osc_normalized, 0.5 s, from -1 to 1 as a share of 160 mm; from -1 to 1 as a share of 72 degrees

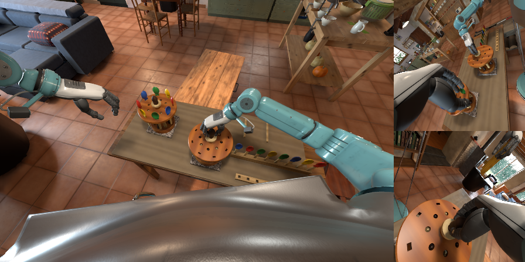R 383 -113 257, 0 0 -100, 15 99 0, 19, tips 15 30 124, 22 63 125, 4 64 125. L 407 249 425, 0 0 -100, -39 92 0, 28, tips 15 -25 125, 22 -68 126, 4 -68 125. Base. Camera 86 -9 782, 52 -7 -85, -13 -99 0

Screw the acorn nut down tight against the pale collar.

[0.004, 0.014, 0.001, -0.004, -0.003, -0.748, 0.91, 0.000, 0.000, 0.000, 0.000, 0.000, 0.000, 0.000, 0.000, 0.000, 0.000, 0.000, 0.000, 0.000, 0.000, 0.000, 0.41, 0.000, 0.000, 0.000, 0.000, 0.000, 0.000, 0.000, 0.000, 0.000, 0.000, 0.000, 0.000]
